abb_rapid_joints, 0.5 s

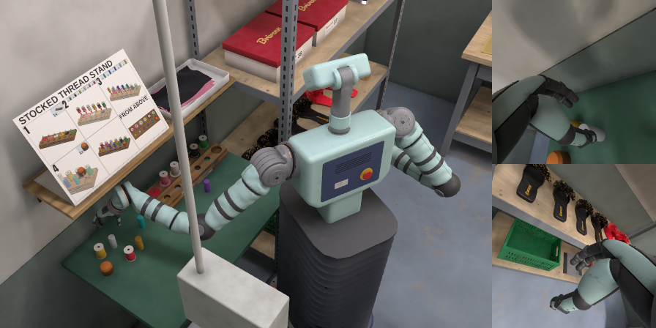R joints -38 30 -5 136 28 -62 34, 223 -299 9, 0 0 -100, 100 1 0, 55, tips 13 5 105, 18 73 105, 3 73 106. L joints 4 48 40 74 46 -85 51, 322 745 101, 0 -2 -100, -44 -90 1, 50, tips 13 -8 105, 18 -70 106, 4 -70 105. Torso joints 285. Base. Camera -938 770 1544, 64 -30 -71, -44 -90 -2
T_ROB_R: MoveAbsJ [-38.0,29.7,-5.4,136.3,28.2,-61.5,34.2], vmax, fine, tool0;
T_ROB_R: g_MoveTo 55.4;
T_ROB_R: Set_thumb [12.8,5.3,104.7];
T_ROB_R: Set_index [17.8,73.3,105.4];
T_ROB_R: Set_middle [3.4,73.3,105.6];
T_ROB_L: MoveAbsJ [3.6,47.6,39.7,73.7,46.3,-84.5,50.7], vmax, fine, tool0;
T_ROB_L: g_MoveTo 49.8;
T_ROB_L: Set_thumb [12.8,-7.9,104.7];
T_ROB_L: Set_index [18.0,-70.3,105.7];
T_ROB_L: Set_middle [3.6,-70.4,105.2];
Set_torso [284.9];
Set_base [0.0,0.0,0.0];

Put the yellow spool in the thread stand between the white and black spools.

T_ROB_R: g_MoveTo 55.8;
T_ROB_R: Set_thumb [12.9,5.1,104.6];
T_ROB_R: Set_index [17.8,74.0,105.4];
T_ROB_R: Set_middle [3.4,73.5,105.6];
T_ROB_L: MoveAbsJ [4.1,52.9,41.6,57.6,45.7,-72.5,40.9], vmax, fine, tool0;
T_ROB_L: g_MoveTo 50.5;
T_ROB_L: Set_thumb [12.9,-6.9,104.7];
T_ROB_L: Set_index [17.9,-70.5,105.7];
T_ROB_L: Set_middle [3.7,-70.6,105.2];
Set_base [0.1,-0.2,0.0];
